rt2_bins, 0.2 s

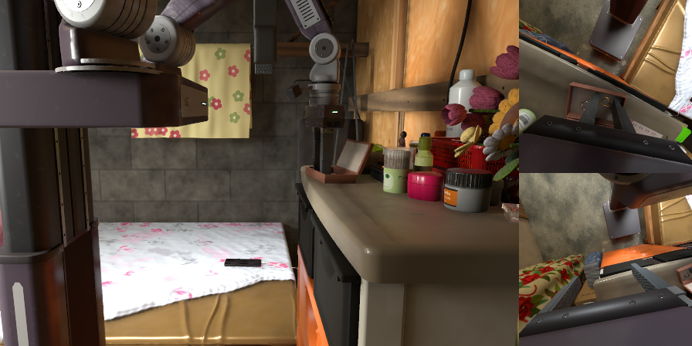R 284 -276 1213, 0 0 -100, 0 100 0, 110. L 421 98 1019, 0 0 -100, -23 97 0, 29. Camera 276 -770 1150, 0 99 -16, 100 0 0

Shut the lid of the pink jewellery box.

0 128 128 128 128 128 128 0 128 128 131 128 128 128 187
